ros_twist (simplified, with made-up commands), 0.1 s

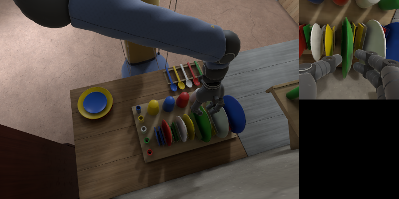R 832 15 217, 26 9 -96, 3 99 10, 25, tips 0 -27 177, 15 21 177, -15 20 177. Base. Camera 983 -315 927, -37 14 -92, 33 94 1

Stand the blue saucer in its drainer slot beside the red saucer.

twist: {linear: {x: 0.000, y: 0.000, z: 0.000}, angular: {x: 0.00, y: 0.00, z: 0.00}}
gripper: {position: 0.038}
thumb: {thumb_x: 0.000, thumb_y: 0.000, thumb_z: 0.000}
index: {index_x: 0.000, index_y: 0.000, index_z: 0.000}
middle: {middle_x: 0.000, middle_y: 0.011, middle_z: 0.008}
cmd_vel: {linear: {x: 0.000, y: 0.000}, angular: {z: 0.00}}
